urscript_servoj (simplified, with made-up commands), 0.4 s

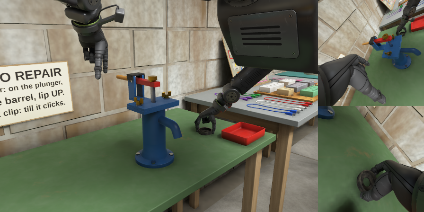R joints 64 43 -115 69 67 -7 20, 548 -261 13, 0 0 -100, 87 49 0, 54, tips 14 8 105, 19 76 107, 5 72 105, -8 34 51, -17 33 46. L joints 119 84 -123 136 73 -51 26, 410 246 331, 0 0 -100, -86 52 0, 61, tips 13 11 103, 13 -89 104, 6 -36 62, -8 -34 55, -18 -33 50. Torso joints 801. Base. Camera -193 462 414, 81 -52 -27, -55 -84 -2
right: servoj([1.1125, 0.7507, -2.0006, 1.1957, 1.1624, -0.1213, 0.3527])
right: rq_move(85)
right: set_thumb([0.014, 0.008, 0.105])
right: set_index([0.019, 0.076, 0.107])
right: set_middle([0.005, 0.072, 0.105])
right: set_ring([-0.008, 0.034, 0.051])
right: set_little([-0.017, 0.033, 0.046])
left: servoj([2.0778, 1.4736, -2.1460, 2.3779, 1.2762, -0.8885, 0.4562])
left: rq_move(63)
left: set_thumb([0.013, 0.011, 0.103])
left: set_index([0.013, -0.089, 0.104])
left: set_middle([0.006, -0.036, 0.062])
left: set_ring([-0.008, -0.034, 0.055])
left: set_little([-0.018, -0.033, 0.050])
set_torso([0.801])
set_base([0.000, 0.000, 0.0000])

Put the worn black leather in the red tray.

right: servoj([1.1260, 0.7972, -1.9552, 1.2683, 1.1131, -0.1762, 0.3751])
right: rq_move(133)
right: set_thumb([0.013, 0.023, 0.103])
right: set_index([0.019, 0.075, 0.107])
right: set_middle([0.005, 0.059, 0.103])
right: set_ring([-0.008, 0.034, 0.048])
right: set_little([-0.018, 0.034, 0.043])
left: servoj([2.0780, 1.4742, -2.1459, 2.3787, 1.2758, -0.8888, 0.4566])
left: set_thumb([0.013, 0.010, 0.104])
left: set_index([0.013, -0.088, 0.104])
left: set_little([-0.017, -0.033, 0.050])
